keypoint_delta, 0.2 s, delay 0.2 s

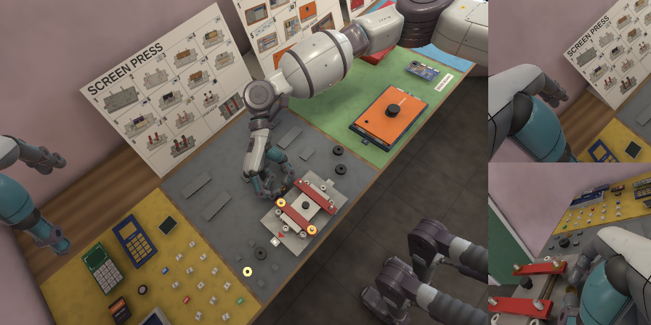R 38 625 250, 57 60 -57, -72 2 -70, 5, tips 24 39 133, 27 74 136, 9 55 81. L -314 322 127, 0 100 0, 43 0 -90, 119, tips 21 14 152, 30 -130 154, 6 -130 154. Camera 648, -9 88 47, 99 10 0

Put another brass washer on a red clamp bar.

R516458494470540524477540531t500504499i501496498m500500501 L500500500t500500500i500500500m500500500
